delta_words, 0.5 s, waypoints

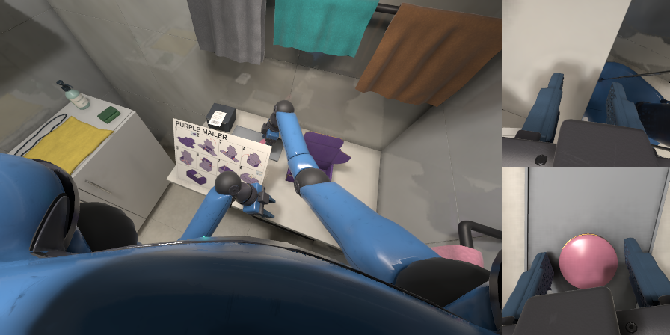R 68 729 530, -26 97 2, 8 0 100, 74. L 69 657 185, 60 79 -9, -13 -1 -99, 46. Base. Camera 756, 0 88 47, 100 0 0

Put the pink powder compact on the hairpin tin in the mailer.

R down 2 away 1 tipaway 0 close 4 L right 0 B500500500
